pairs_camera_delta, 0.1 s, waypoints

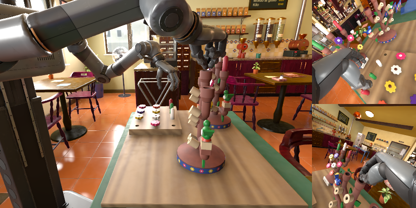R 142 -115 482, 27 63 72, 80 -57 19, 0, tips 16 41 123, 24 52 125, 6 51 124, -13 41 61. L 53 -83 863, 2 97 24, -81 -13 58, 59, tips 17 -9 123, 27 -84 124, 6 -84 125, -13 -40 67. Base. Camera 369, -2 -95 -31

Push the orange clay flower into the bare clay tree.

R: position x=+0 y=+0 z=+0 thumb thumb_x=+1 thumb_y=+3 thumb_z=-1 index index_x=+0 index_y=-2 index_z=-1 middle middle_x=+0 middle_y=-1 middle_z=+0 ring ring_x=+0 ring_y=+0 ring_z=-1 | L: position x=-38 y=+38 z=+76 rotation rx=+2.3 ry=+4.4 rz=+0.9 grip=+1 thumb thumb_x=+0 thumb_y=+0 thumb_z=+0 index index_x=+0 index_y=+0 index_z=+0 middle middle_x=+0 middle_y=+0 middle_z=+0 ring ring_x=+0 ring_y=+0 ring_z=+0 | base forward=+0 left=+0 turn_left=+0.0
